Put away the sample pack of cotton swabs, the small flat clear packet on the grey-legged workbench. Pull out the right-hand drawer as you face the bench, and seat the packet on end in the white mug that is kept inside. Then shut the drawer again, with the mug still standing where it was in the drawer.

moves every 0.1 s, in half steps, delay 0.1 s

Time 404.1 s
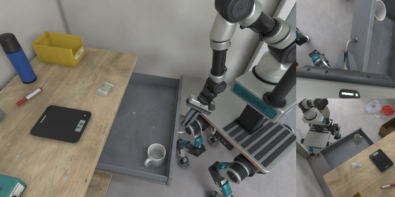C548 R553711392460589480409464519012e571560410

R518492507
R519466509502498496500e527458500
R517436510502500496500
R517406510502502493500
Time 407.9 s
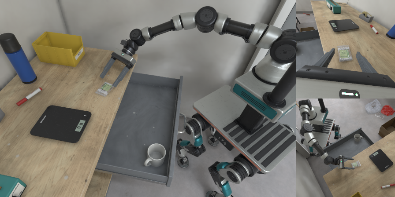C548 R450672432445556438425500566090e571602468

R492536493
R495522496
hold
hold
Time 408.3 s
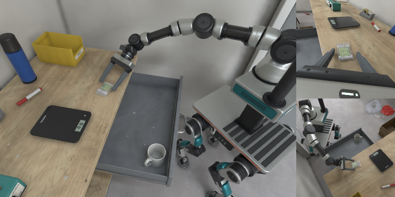C548 R449679431446556438425500566090e569609465

R498500501500500500486
hold
hold
hold
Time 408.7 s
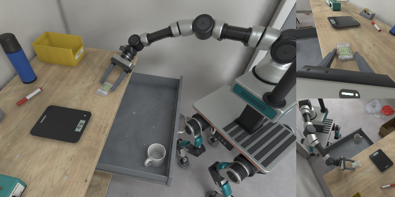C548 R448679431446556438425500566076e569609464

hold
R500502500500500500468
hold
hold
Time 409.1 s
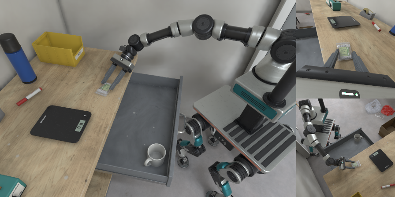C548 R448679431446556438425500566045e569609464

hold
R500500500500500500490
R500500500500500500490
R500500500500500500490
